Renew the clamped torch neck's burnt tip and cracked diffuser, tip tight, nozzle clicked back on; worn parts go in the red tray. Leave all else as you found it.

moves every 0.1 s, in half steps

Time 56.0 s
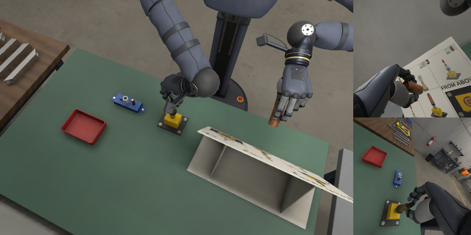C563 R496665351500600500432500573018t515530624i524563626m506563626r490540566l478539560e479585395 L571645328490588454517547586020t514473624i524437625m506439625r490457556l478458551e662612370

Rt500503500i500496500m501496500
Rt500505500i500494500m501495500
Rt500505500i500494500m500494500
Rt500505500i500494500m500494500
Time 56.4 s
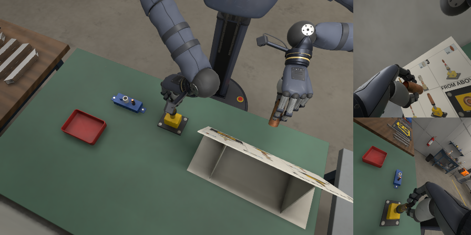C563 R496665351500600500432500573009t515534625i524558626m507558626r490540566l478539560e479585395 L571645328490588454517547587020t514473624i524437625m506439625r490457556l478458551e662612370

Rt500500499i500494500m500494500
R500500500i500499500m500494500
Rt501506498i499497498m500499498l501500499
Rt501512497i498495497m499498497r500500498l501501498
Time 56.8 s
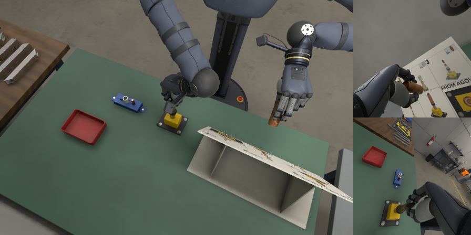C563 R496665351500600500432500573006t515534624i524556626m507553626r490540566l478539560e479585395 L571645328490588454517547586020t514473624i524437625m506439625r490457556l478458551e662612370

R500500500500496500500r500500497l501500497
R500498500500462500500r500500497l501500497
R499498502500420500500t501509498i499494498r500500497l501500497
R499500504500402500500m500497499r500500497e464480519
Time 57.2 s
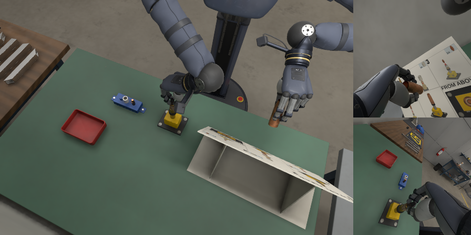C563 R496665350500600501413500549003t515536624i524556625m506554624r490540562l479539556e478582396 L571645328490588454517547587020t514473624i524437625m506439625r490457556l478458551e662612370

R499498504500398500500t501510497i499493498r500500497l500500498e440500523
R498500501500398500500t501511496m500496498r500500497l500500498e428512529
R498500501498398499500t501511496i498492497l500500498
R498498501498398499500r500501497l500501498
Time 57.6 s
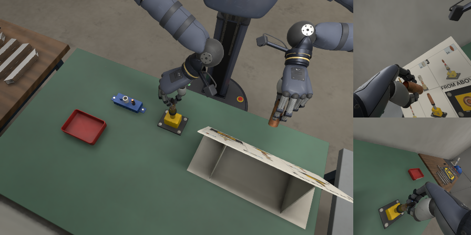C563 R496665351500600501404500473002t515537624i524555625m506553624r490540559l479539553e464582403 L571645328490588454517547587020t514473624i524437625m506439625r490457556l478458551e662612370

R500498500500398500500t501512496m500497499
R500498500500400500500l500501499e434486555
R500498500498400499500
R500500500498398499500r499501499l500501499e433496565
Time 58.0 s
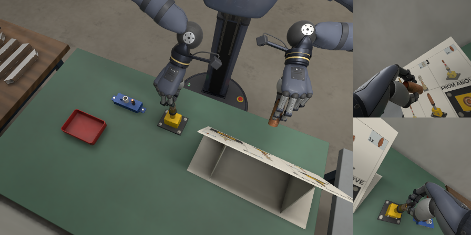C563 R496665351499600500450500414002t515537624i524555625m506553625r490541557l479541552e450580414 L571645328490588454517547586020t514473624i524437625m506439625r490457556l478458551e662612370

R500498500501400498500
R500498500501410498500
R502500501500422500500t500511496r500502499l500501500e476492535
R501500502500430500500
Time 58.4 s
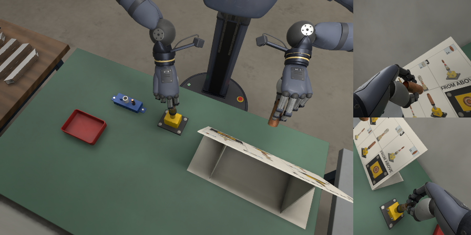C563 R495665351499600500516501401002t515537624i524555625m506553625r490542556l478542551e441579425 L571645328490588454517547587020t514473624i524437625m506439625r490457556l478458551e662612370

R502500501501440498500
R502498501498448499500
R504498501498452499500e475542510
R502498501500452500500t500508498i498494498m500498499
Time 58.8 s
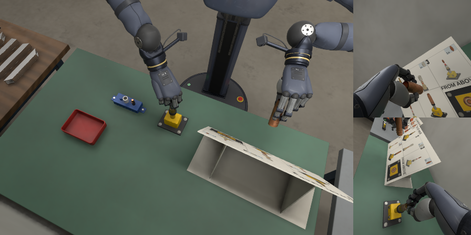C563 R496665351499600500555500416002t514537624i524555625m506553625r490543556l478542551e438582427 L571645328490588454517547586020t514473624i524437625m506439625r490457556l478458551e662612370

R502498501500446500500
R502498501500438500500
R501498502500434500500t501510497
R501500502500424500500t501511496i499493497m500497498
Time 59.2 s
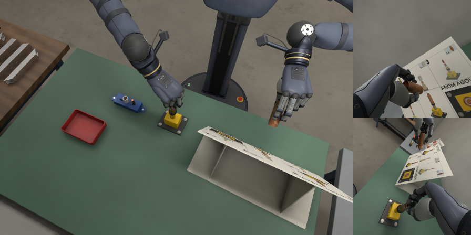C563 R495665351499600500585500448003t514537624i524555625m506554625r490543556l478542551e434597426 L571645328490588454517547587020t514473624i524437625m506439625r490457556l478458551e662612370

R501500502500408500500t501512496i498492497e526548455
R501500502500400500500m500496498
R503498503500398500500e558524430
R503498503500396500500
